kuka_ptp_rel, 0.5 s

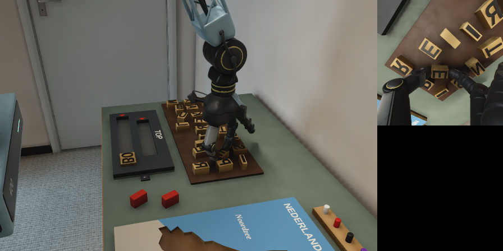R joints -22 40 -10 115 18 24 -35, 647 147 32, 5 2 -100, 84 54 5, 38, tips 0 -32 175, 30 123 159, 0 29 177, -30 122 159. Torso joints 495. Camera 285 -516 536, 32 81 -50, 93 -37 1

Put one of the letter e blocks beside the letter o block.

PTP_REL {A1 -0.48, A2 -1.32, A3 -0.51, A4 0.19, A5 -0.48, A6 1.15, A7 0.52}
GRIP(21.8)
SET_thumb({thumb_x 0.0, thumb_y 1.6, thumb_z -0.8})
SET_index({index_x 0.0, index_y -8.5, index_z 7.0})
SET_middle({middle_x 0.0, middle_y -4.2, middle_z 0.1})
SET_ring({ring_x 0.0, ring_y -6.0, ring_z 5.1})
